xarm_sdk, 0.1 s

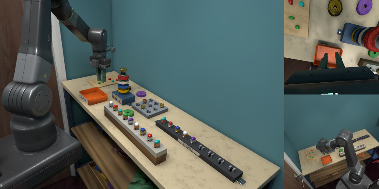R 484 108 107, 0 -1 -100, 4 -100 1, 23. Base. Camera -222 -729 541, 71 56 -43, 63 -78 3
arm.set_servo_cartesian([484.3, 108.0, 106.7, 179.3, 0.0, 2.3])
arm.set_gripper_position(182)
base.move(0.0, 0.0, 0.0)

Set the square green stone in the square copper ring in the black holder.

arm.set_servo_cartesian([517.9, 154.0, 96.0, 180.0, 0.2, 3.8])
base.move(-0.1, -0.1, 0.0)
